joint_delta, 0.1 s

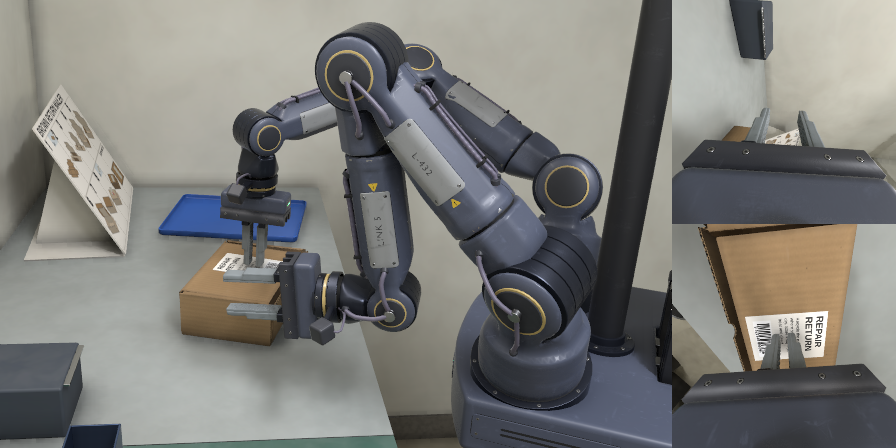R joints 0 62 42 72 -57 75 -47, 555 -15 92, 3 1 -100, 99 16 3, 10. L joints -16 47 -22 145 10 -95 87, 466 228 150, 98 15 -9, 9 1 100, 40. Torso joints 486. Base. Camera 11 1098 632, 31 -88 -36, -94 -35 4

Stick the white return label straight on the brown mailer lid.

R512470503562506482529500 L500501501500501499500500 B500500500
